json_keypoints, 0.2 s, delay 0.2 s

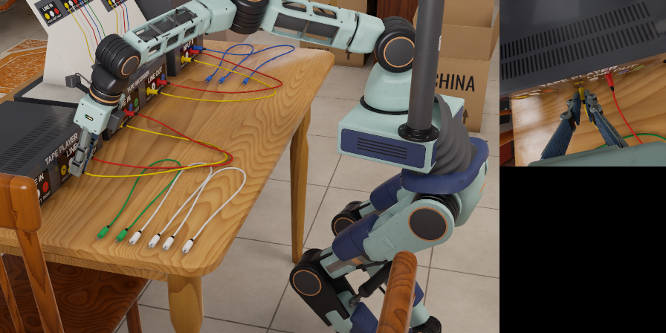R 529 555 812, 40 9 -91, 22 -97 0, 11. Base. Camera -494 1634 1571, 43 -77 -47, -88 -48 -1
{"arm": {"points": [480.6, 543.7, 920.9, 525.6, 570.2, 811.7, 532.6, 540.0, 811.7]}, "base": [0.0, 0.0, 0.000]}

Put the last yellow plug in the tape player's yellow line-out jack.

{"arm": {"points": [485.5, 545.4, 920.6, 532.0, 569.4, 811.9, 537.8, 544.2, 811.9]}, "base": [-0.1, 0.0, 0.000]}
